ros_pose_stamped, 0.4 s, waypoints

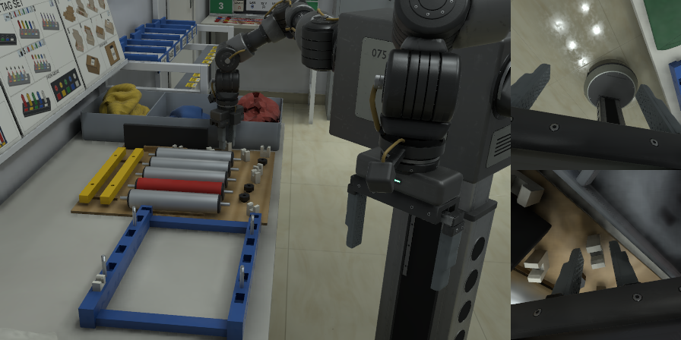R -41 -726 36, 0 0 -100, -99 -13 0, 34. L 564 287 333, 0 0 -100, 0 -100 0, 110. Base. Camera 1097 598 691, -64 -66 -39, -73 68 3
right_pose: {position: {x: -0.0413, y: -0.7261, z: 0.0364}, orientation: {x: 0.751, y: -0.661, z: -0.003, w: 0.000}}
right_gripper: {position: 0.0342}
left_pose: {position: {x: 0.5641, y: 0.2869, z: 0.3331}, orientation: {x: -1.000, y: 0.000, z: 0.000, w: 0.000}}
left_gripper: {position: 0.1100}
base: {forward: 0.0000, left: 0.0000, turn_left: 0.000}

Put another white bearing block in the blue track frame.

right_pose: {position: {x: -0.0414, y: -0.7267, z: 0.0373}, orientation: {x: 0.751, y: -0.661, z: -0.002, w: 0.001}}
right_gripper: {position: 0.0002}
left_pose: {position: {x: 0.5642, y: 0.2876, z: 0.3328}, orientation: {x: -1.000, y: 0.000, z: 0.000, w: 0.000}}
